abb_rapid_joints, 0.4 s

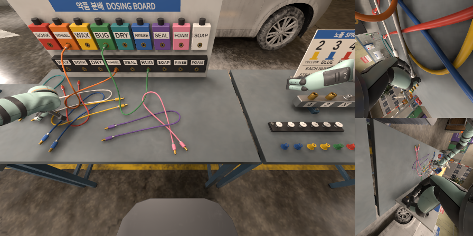R joints 22 71 20 116 127 -94 -65, 475 -347 1076, 80 -1 -60, -19 94 -27, 0, tips 15 31 90, 16 48 92, 5 37 63. L joints 62 78 -76 77 64 -85 54, 497 621 850, -44 69 -58, -90 -34 28, 6, tips 15 -38 102, 14 -58 95, 3 -55 108. Torso joints 217. Base. Head 0 45. Camera 154 0 1330, 59 0 -81, 0 -100 0
T_ROB_R: MoveAbsJ [22.2,70.8,19.9,115.8,126.8,-93.6,-65.0], vmax, fine, tool0;
T_ROB_R: g_MoveTo 0.0;
T_ROB_R: Set_thumb [14.5,31.5,90.4];
T_ROB_R: Set_index [15.6,47.8,91.9];
T_ROB_R: Set_middle [5.3,36.9,62.6];
T_ROB_L: MoveAbsJ [61.6,78.4,-75.9,77.3,64.5,-85.5,54.0], vmax, fine, tool0;
T_ROB_L: g_MoveTo 6.1;
T_ROB_L: Set_thumb [15.4,-37.9,102.1];
T_ROB_L: Set_index [14.3,-58.2,95.0];
T_ROB_L: Set_middle [2.7,-54.9,108.0];
Set_torso [217.0];
Set_base [0.0,0.0,0.0];
Set_head [0.0,45.0];

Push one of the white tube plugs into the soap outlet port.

T_ROB_R: MoveAbsJ [22.3,70.8,19.8,115.8,126.8,-93.6,-65.0], vmax, fine, tool0;
T_ROB_R: Set_thumb [14.5,31.2,90.4];
T_ROB_R: Set_index [15.4,48.1,91.5];
T_ROB_R: Set_middle [5.3,36.9,62.7];
T_ROB_L: MoveAbsJ [61.5,78.3,-76.0,77.0,64.2,-85.6,54.0], vmax, fine, tool0;
T_ROB_L: g_MoveTo 0.0;
T_ROB_L: Set_thumb [17.0,-66.7,81.7];
T_ROB_L: Set_index [15.9,-46.3,91.3];
T_ROB_L: Set_middle [3.8,-41.2,103.1];
Set_base [0.1,0.1,0.0];
